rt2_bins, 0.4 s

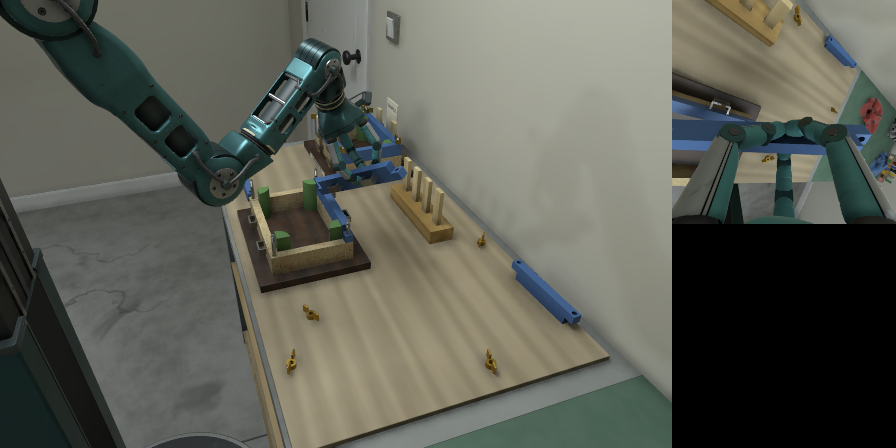R 538 120 235, 36 -34 -87, -9 -94 33, 11, tips 0 -7 148, 8 5 148, -21 12 154. Base. Camera 202 -697 709, 26 79 -56, 95 -32 -2

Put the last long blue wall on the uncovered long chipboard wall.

0 64 162 112 168 168 83 255 128 128 128 128 128 128 128 128 128 128 128 128
